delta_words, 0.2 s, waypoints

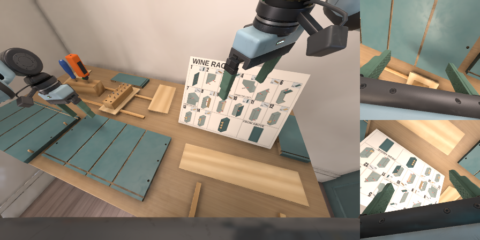R 156 171 256, 4 99 12, -89 9 -46, 110. L -401 359 332, 25 97 -6, -93 26 26, 110. Base. Head 0 50. Camera 475, 0 77 64, 100 0 0

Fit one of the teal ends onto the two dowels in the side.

R right 37 away 13 tipnear 1 ccw 14 tipright 1 L away 1 tipaway 0 B500500500
